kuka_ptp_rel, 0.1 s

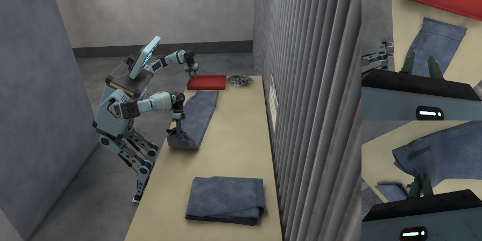R joints -24 133 58 107 101 -93 53, 492 -320 180, 0 -30 -95, 1 95 -31, 9. L joints 115 79 -68 106 91 -102 -64, 456 462 181, 9 0 -100, 100 -3 9, 35. Torso joints 364. Base. Camera 873 -1627 1127, -22 81 -54, 97 20 -10

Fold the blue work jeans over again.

R: PTP_REL {A1 -0.01, A2 0.16, A3 0.04, A4 -0.02, A5 0.06, A6 -0.03, A7 0.11}
R: GRIP(5.2)
L: PTP_REL {A1 -0.06, A2 0.08, A3 -0.02, A4 -0.12, A5 0.00, A6 0.10, A7 -0.19}
SET_base({forward 0.0, left 1.1, turn_left 0.00})
